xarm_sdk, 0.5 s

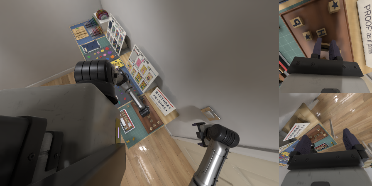R 517 8 1169, 0 0 -100, 0 -100 0, 94. L 221 266 871, 3 42 -91, 100 -6 0, 25. Base. Head 85 68. Camera 165 57 1776, 3 37 -93, 100 -9 0
right.set_servo_cartesian([517.5, 7.6, 1168.5, 180.0, 0.0, 0.0])
right.set_gripper_position(850)
left.set_servo_cartesian([221.3, 265.8, 871.3, 179.9, -24.8, 86.6])
left.set_gripper_position(225)
base.move(0.0, 0.0, 0.0)
head.move(85.0, 67.9)

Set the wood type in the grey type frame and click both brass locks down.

right.set_servo_cartesian([517.6, 8.1, 1168.5, 180.0, 0.0, 0.0])
left.set_servo_cartesian([161.8, 208.0, 893.9, 180.0, -24.9, 98.4])
left.set_gripper_position(171)
base.move(-0.1, 0.2, 0.0)
